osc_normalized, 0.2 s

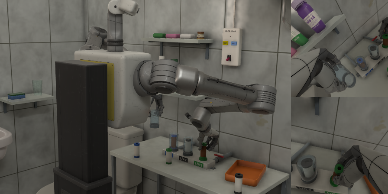R 555 -83 879, 10 36 -93, 98 -20 2, 25, tips 15 28 135, 25 69 136, 6 70 136, -11 68 131. L 499 208 1003, 0 0 -100, -99 16 0, 43, tips 14 -21 134, 25 -81 135, 6 -80 135, -11 -76 132. Base. Camera -858 -1099 1458, 69 70 -19, 71 -70 1

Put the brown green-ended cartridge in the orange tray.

[0.005, 0.001, 0.003, 0.000, 0.000, 0.000, 0.87, 0.022, 0.190, -0.077, -0.014, -0.087, -0.036, 0.000, -0.058, -0.022, 0.000, -0.008, 0.000, 0.000, 0.000, 0.000, 0.000, 0.000, 0.000, 0.45, 0.000, 0.000, 0.000, 0.000, 0.000, 0.000, 0.000, 0.000, 0.000, 0.000, 0.000, 0.000, 0.000, 0.000, 0.000]
